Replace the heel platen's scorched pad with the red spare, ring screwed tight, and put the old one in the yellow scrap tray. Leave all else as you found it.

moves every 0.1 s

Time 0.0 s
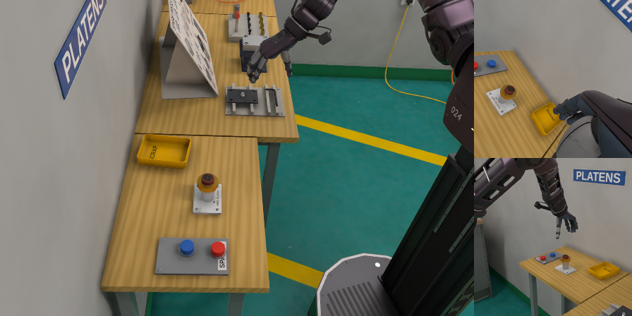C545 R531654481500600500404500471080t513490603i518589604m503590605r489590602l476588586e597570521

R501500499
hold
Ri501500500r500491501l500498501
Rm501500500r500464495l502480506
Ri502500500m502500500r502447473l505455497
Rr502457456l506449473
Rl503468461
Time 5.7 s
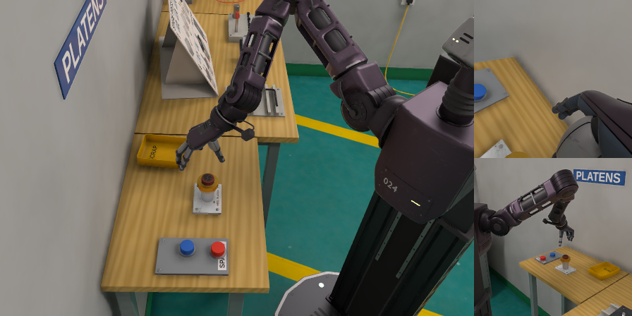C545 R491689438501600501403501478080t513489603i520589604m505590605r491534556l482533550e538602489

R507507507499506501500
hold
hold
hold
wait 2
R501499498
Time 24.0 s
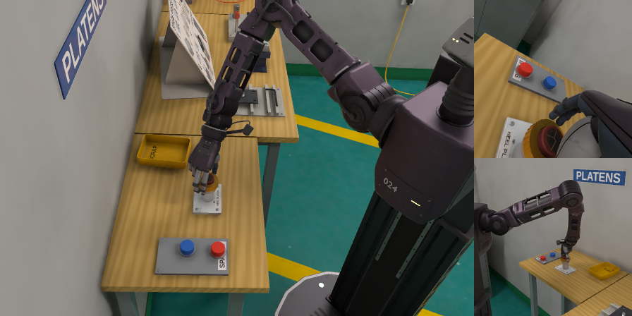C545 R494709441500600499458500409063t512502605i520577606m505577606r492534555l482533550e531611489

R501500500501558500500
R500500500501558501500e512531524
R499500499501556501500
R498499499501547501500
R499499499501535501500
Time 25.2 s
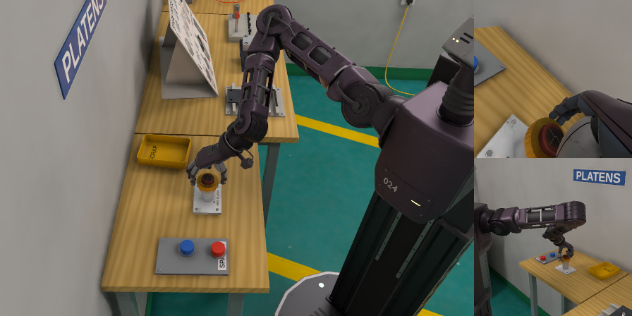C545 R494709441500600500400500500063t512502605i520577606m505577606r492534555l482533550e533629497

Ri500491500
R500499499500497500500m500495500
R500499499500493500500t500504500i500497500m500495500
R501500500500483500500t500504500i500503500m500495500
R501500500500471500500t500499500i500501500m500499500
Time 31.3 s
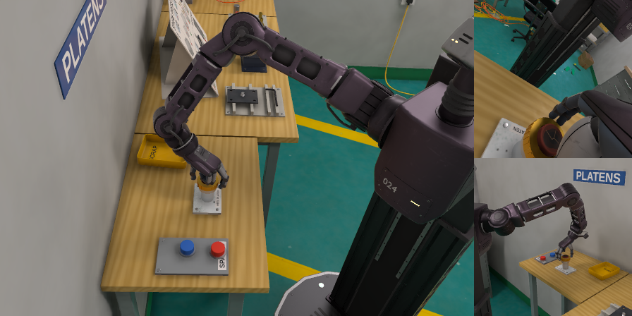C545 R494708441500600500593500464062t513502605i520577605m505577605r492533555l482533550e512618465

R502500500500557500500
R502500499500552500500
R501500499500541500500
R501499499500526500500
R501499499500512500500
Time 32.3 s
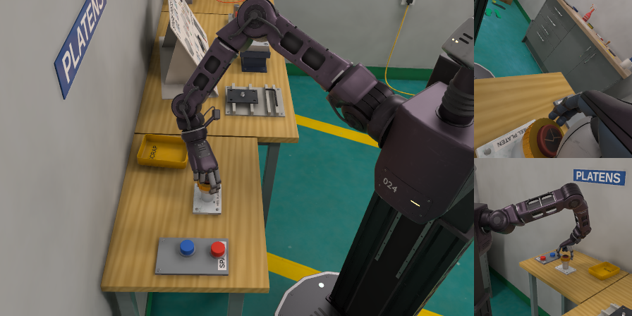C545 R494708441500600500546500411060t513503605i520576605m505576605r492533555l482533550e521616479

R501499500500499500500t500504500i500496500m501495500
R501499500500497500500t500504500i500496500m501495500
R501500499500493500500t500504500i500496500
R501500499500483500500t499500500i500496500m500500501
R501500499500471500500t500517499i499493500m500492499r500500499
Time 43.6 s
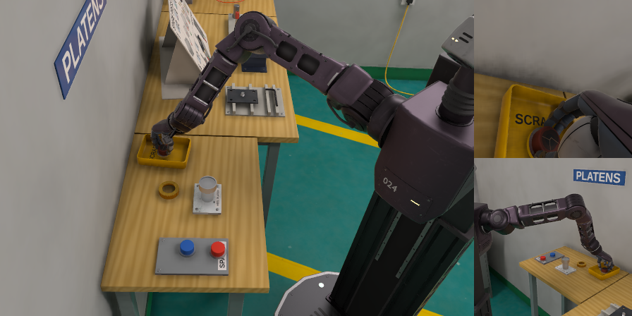C545 R460722484500600500424500565026t513520604i520558605m505559605r491536548l481535543e520627483

Rt500508499i499496499m500496499
Rt500506499i499497499m500497499
Rt500504499i499498499m500498499r500500501l501499501
Rt500503500
Rt500501500i500499500m500499500l500500501
R501500499t500499500i500501500m500501500r500500499l500501499
Rt500497500i500503500m500503500
R501499499t500495500i500505500m500505500l500500499
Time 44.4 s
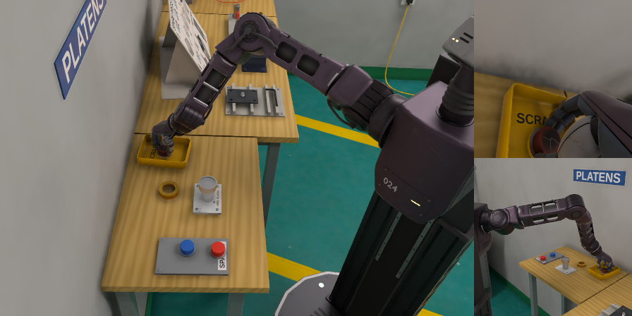C545 R460722483500600500424500565031t513517605i520561605m505562605r491535547l482535543e520627483

R501490499500499500500t500492500i500509500m500509500r500499503l500500502
R501479499500497500500t500494500i500507500m500506500l500498504
R502464497500494500500i500504500m500503500l500499503
R504455493500490500500r500499505l501499504
R512459479500488500500l501499503
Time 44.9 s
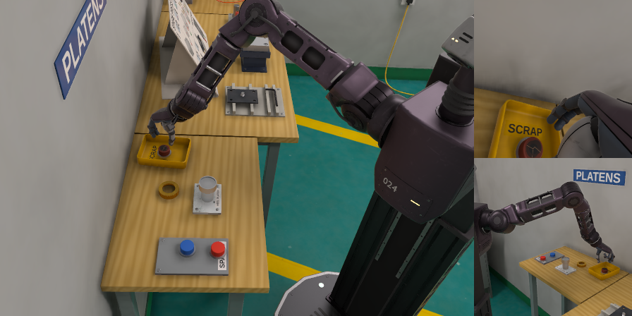C545 R461707481500600500418500557045t512510605i520568605m505569605r492534553l482533548e522614481

R520471464500487500500r500500504
R525486454500487500500r500500502l500500501
R527495449500487500500l500500501
R527500448500488499500e498499496
R527501447500488499500e494501493
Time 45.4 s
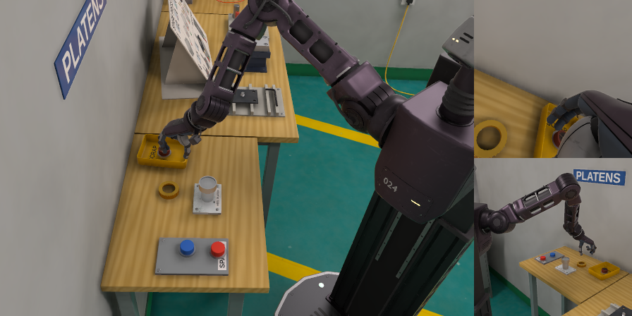C545 R473702458500600500407500538045t512510605i520569605m505569605r492534555l482533550e526606479

R528500447500488500500e492503491
R528500447500488500500
R527500448500489500500
R527500448499488499500
R528500448499488499500e484505475
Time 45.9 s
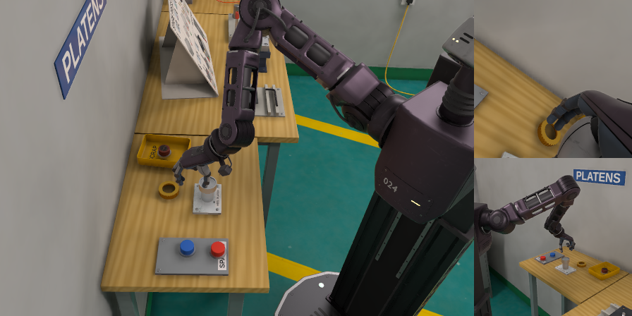C545 R486702431500600500402500518045t512510605i520569605m505569605r492534556l482533550e520609473

R528500448499488500500e483501466
R528500447500488500500
R527500447500488500500
R526502449499488499500
R525505453499489499500e490507458
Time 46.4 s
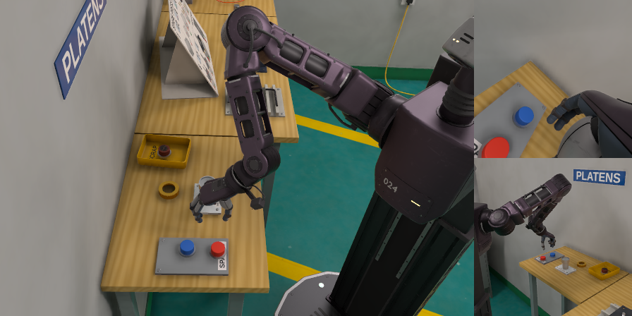C545 R499703405500600500400500497045t512510605i520569605m505569605r492534556l482533550e511609451

R517510469499491500500e490516476
R509514484500493500500e491519489
R503510496
hold
R501500499
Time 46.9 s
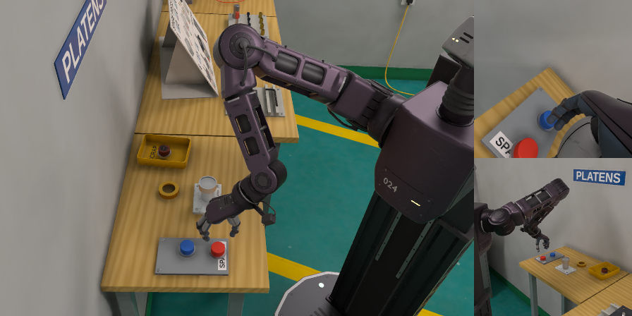C545 R502707399500600500401500489045t512510605i520569605m505569605r492534556l482533550e508614443

hold
hold
R500506501
R499514501
R500524500
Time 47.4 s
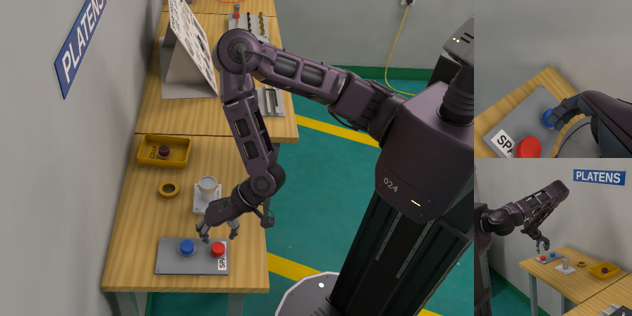C545 R502710399500600500401500489045t512510605i520569605m505569605r492534556l482533550e507616443

R500530499
R501527499e495516483
R501519500e499503478
R501508500e502497481
R501502500e501497493
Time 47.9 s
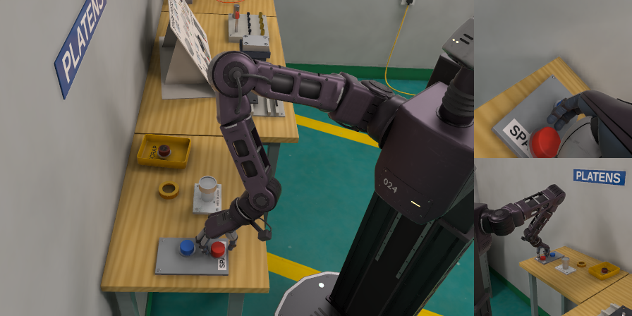C545 R502721399500600500401500489045t512510605i520569605m505569605r492534556l482533550e505622434

Re500499500
hold
hold
Rt500505500i500495500m500495500
R501499499500499500500
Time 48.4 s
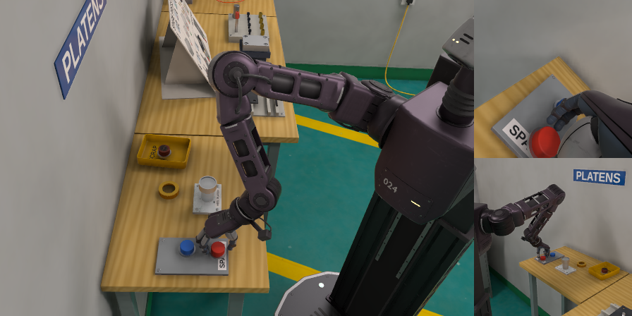C545 R502721399500600500401500489041t512512605i520566605m505566605r492534556l482533550e505622434

Rt500505500i500495500m500495500
Rt500504500i500495500m500495500
Rt500504500i500495500m500495500
Rt500501500i500499500m500499500
Rt500506499i500497500m500497500r500500499
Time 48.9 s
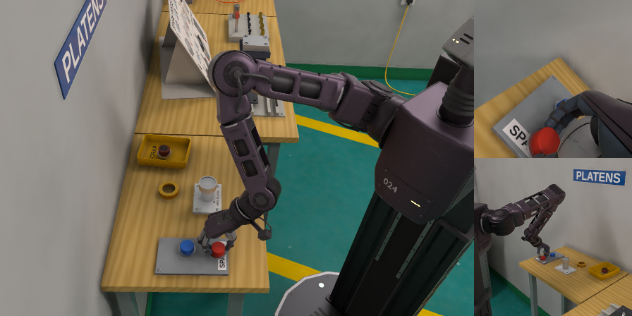C545 R502721399500600500401500489030t513517605i520560605m505561605r492534556l482533550e505622434

R501498500t501515497i499493499m500493498r500500498l500500498
R501490500500503500500t502522493i499489497m500489496r500500497l501500498e501496508
R501479500500507500500t502520494e502491514
R501464500500513501500t501517495i499491498m500491497r500500498l501501498e506478513
R501453503500518501500t501514497i499493499r500500498
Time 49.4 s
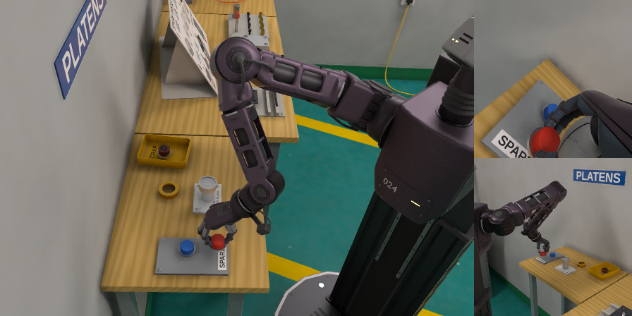C545 R501711399500600500400500501025t513520604i520558605m506559605r492534552l483533547e506618438

R499452514500525500500t501512497i499494499m499493498r500500498l500500498
R495459529500529500500t500509498i499495499m499495499r500500498l500500498e515468525
R491475545500529500500t500507498i499497499m500496499r500500498e512481536
R489490554500526500500t500505499i500498499m500497499r500501498l500501498e511489538
R489499558501525500500t500504500i500498500r500501499l500501499e512490532
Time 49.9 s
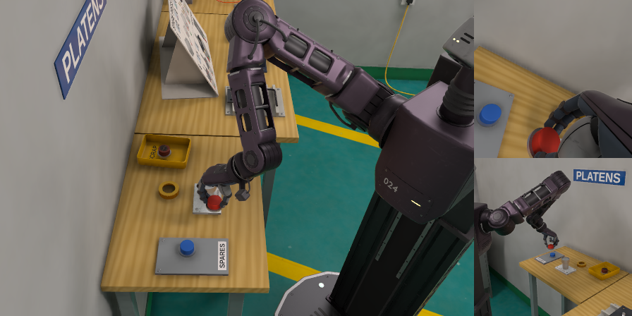C545 R498697418500600499411501545027t513519604i520558605m505560605r492534549l482534544e513605452

R489500559501525500500t500507499i500497500m500496499r500501500e514490530
R490504557501526500500t501510498i499496499m500494499r500501500e512491523
R491509552501525500500t500509498m500495499r500501499e508498519
R493516534501520500500t500506499i499498499m500496499e498508508
R497519514501513501500t500505499m500497499
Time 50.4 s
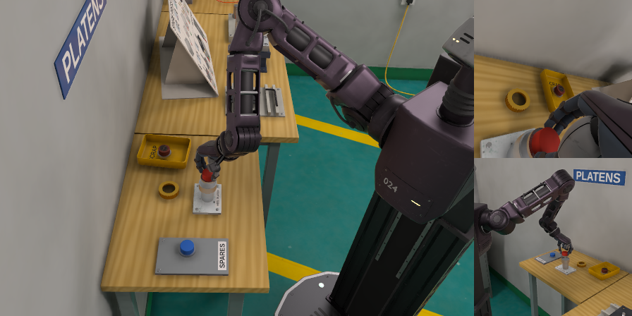C545 R494702441501600499435501576027t513519604i520558605m505559605r492535548l482534544e518603463

R500514503t500504499i500499500r500500501l500500501
R501506500501502500500r500500502l500499502
Rt500506499i500498500
Rt500508499i500497500m500496499
Ri500496499r500500499l500501499
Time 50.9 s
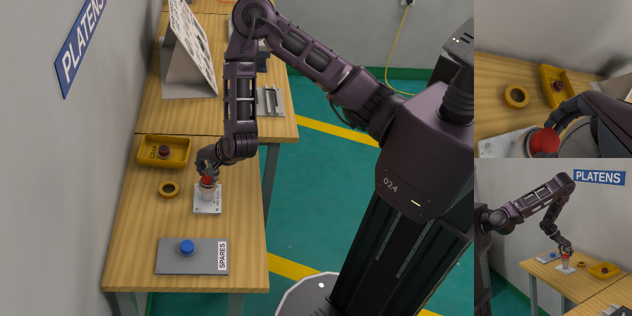C545 R494704442500600500438500578027t513519604i520558605m505559605r492535550l482534546e515606461

R500500499
R499501499t500505499i499498500
R500502499t500504499i499499500m500497499
R500503499t500503499m500498499r500500501l501499501
R501504499i500499499r500499502l501499502
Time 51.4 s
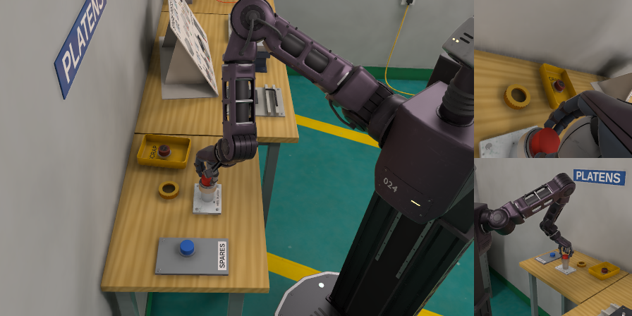C545 R493706441500600500438500578028t512518604i520558605m505559605r492535549l482534545e515607461

R501504499t500503500r500499503
R501503499t501506499i500498500m500497499
Rt501511498i500496499m500495498r499500500
Rt501514497i499494499m500493498r500500498l500500498
Rt501513497i499495499
Rt501511497r500500498
Rt501508499i500497500m500495499
Rt500503500i500499500m500498500r499500500
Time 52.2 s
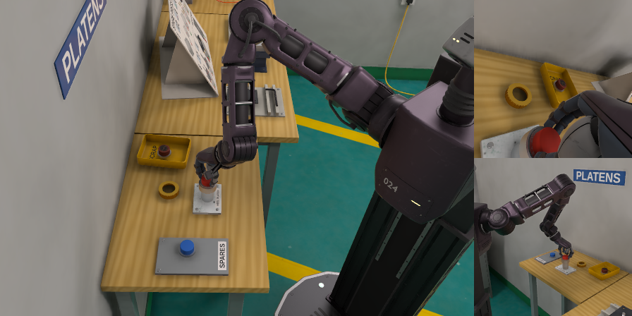C545 R493707441500600500438500578028t512518605i520558605m505560605r491534550l482534545e514608460

Rt500499500i500501500m500501500r500500501l500500501
Rt500497500i500503500m500503500
R501499500t500495500i500505500m500505500
R501493500t500483500i500517500m500517500r500500502l500500501
R500486500t500483500i500518500m500517500r500499502l500500501
R495476501t500488500r500499503l500500501
R487470502500501500500r500500502l500500501
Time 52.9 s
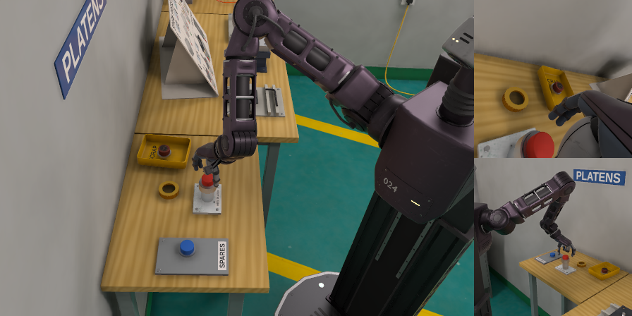C545 R493702442500600500438500578064t512501605i520577605m505578605r492533553l482533547e517604462

R472477505500502500500m500501500r500500502l500500501
R458489508500502500500l500500501
R450500510r500500502l500500501
R451508510500501501500l501499503
R464522508
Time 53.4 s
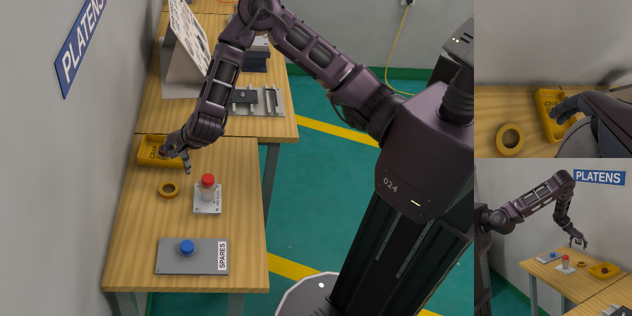C545 R475696446501600500440501580066t512500605i520579605m505579605r492533555l482533548e517605464

R480533504500501501500l500500501
R492533501500501501500
R499524500
R501512499
hold
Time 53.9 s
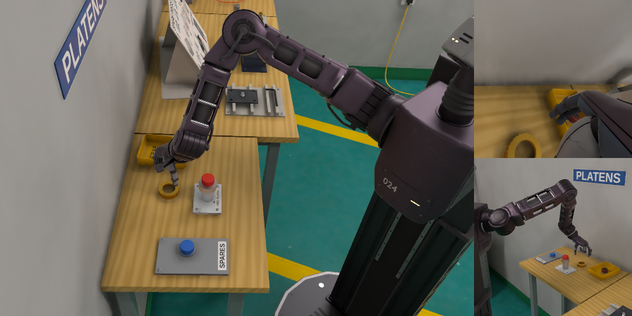C545 R467710447500600500441500581066t512500605i520579605m505579605r492533556l482533550e511614460

R502500500500500500500
hold
hold
hold
R501507499
R501515499
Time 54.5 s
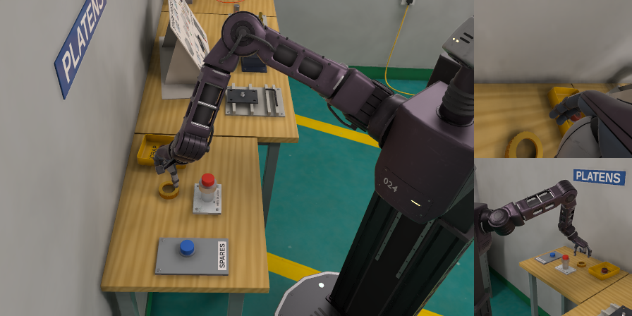C545 R467712448500600500441500581066t512500605i520579605m505579605r492533556l482533550e511615460

R500526499
R500532499
R501529499
R502520499
R502509499
